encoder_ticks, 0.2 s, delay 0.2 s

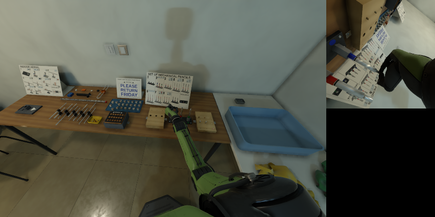R joints 14 8 78 -5 -80, 677 -273 157, 77 -64 -6, 64 77 0, 0, tips 15 38 106, 19 52 108, 6 45 63, -10 43 56. Torso joints 760. Base. Head -17 45. Camera 123 -22 738, 68 -20 -71, -29 -96 0
2207,2142,2932,1990,1140,0,15,38,106,19,52,108,6,45,63,-10,43,56,760,0,0,2048,1857,2564

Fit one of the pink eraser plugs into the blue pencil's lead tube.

2208,2143,2908,1999,1141,0,20,61,89,24,30,89,6,45,63,-10,43,56,759,0,0,2048,1857,2564
